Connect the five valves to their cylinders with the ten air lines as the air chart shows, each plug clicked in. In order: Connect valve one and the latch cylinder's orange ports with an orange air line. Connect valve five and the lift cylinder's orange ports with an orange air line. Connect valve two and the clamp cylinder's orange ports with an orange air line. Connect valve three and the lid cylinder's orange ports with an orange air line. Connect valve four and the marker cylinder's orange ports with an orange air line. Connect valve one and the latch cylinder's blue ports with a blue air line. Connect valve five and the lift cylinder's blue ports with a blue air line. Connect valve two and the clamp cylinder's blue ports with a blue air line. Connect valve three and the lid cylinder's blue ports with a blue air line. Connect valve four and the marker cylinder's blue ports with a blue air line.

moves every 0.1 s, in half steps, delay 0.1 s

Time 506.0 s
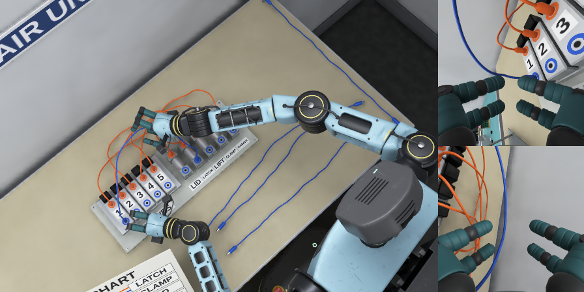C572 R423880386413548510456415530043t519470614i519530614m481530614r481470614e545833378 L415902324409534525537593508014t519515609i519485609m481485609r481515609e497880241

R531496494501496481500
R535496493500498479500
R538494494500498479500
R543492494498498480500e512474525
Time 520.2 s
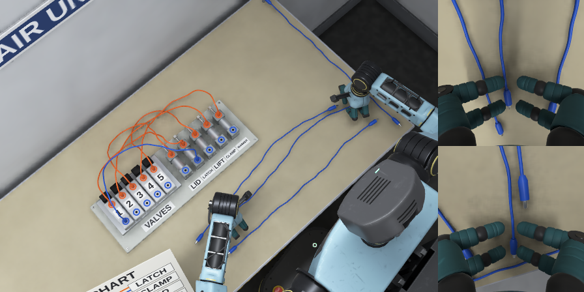C572 R588925421497600499471500596013t519485610i519515609m481515609r481485609e645867369 L487925327501600501566500425013t519514609i519485609m481486609r481514609e478867251

R503504501501496497500 L495508503500486500500
R502506503501494497500 L494510506500480500500
R502508503 L494512506500480500500
R502512503 L495516503500484500500
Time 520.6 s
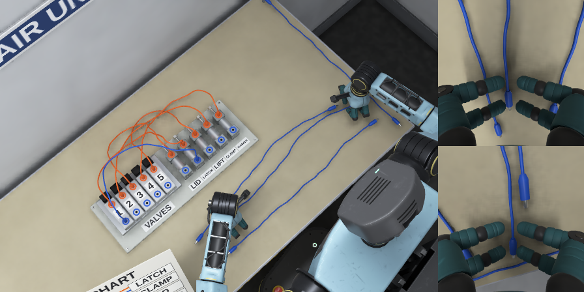C572 R588926421498600499470500595013t519485610i519515609m481515609r481485609e645867370 L487926328501600501569500428013t519514609i519485609m481486609r481514609e478868251

R503518501500498500500 L498520501
R502520499 L499522498
R501520497 L501520497
R501516497 L501518497
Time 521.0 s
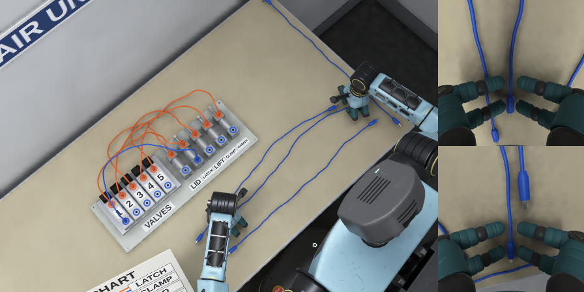C572 R588929422499600499468500595013t519485610i519515609m481515609r481485609e645867370 L486929329501600501575499434013t519514609i519485609m481486609r481514609e480869252

R499514498 L502514496
R499510503 L504510495
L506510494t500501500r500501501
R499508505 L506508494t500501501
